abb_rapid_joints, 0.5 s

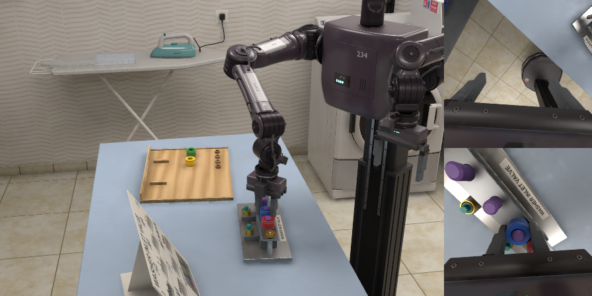R joints 89 10 -113 78 -67 3 145, 495 -19 948, 0 0 -100, -26 97 0, 37. L joints -11 129 15 120 -69 33 135, 402 346 1196, 0 0 -100, 0 -100 0, 110. Torso joints 857. Base. Camera 1603 1031 1861, -60 -68 -42, -74 67 -2
T_ROB_R: MoveAbsJ [88.9,9.6,-113.0,78.5,-66.7,3.3,144.8], vmax, fine, tool0;
T_ROB_R: g_MoveTo 37.0;
T_ROB_L: MoveAbsJ [-11.4,129.2,15.5,119.5,-69.3,32.9,135.2], vmax, fine, tool0;
T_ROB_L: g_MoveTo 110.0;
Set_torso [857.3];
Set_base [0.0,0.0,0.0];

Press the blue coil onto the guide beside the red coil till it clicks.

T_ROB_R: MoveAbsJ [89.0,9.5,-112.9,78.4,-67.0,3.5,144.8], vmax, fine, tool0;
T_ROB_R: g_MoveTo 52.0;
T_ROB_L: MoveAbsJ [-11.4,129.1,15.4,119.6,-69.3,32.7,135.2], vmax, fine, tool0;
Set_base [-0.4,0.0,0.0];
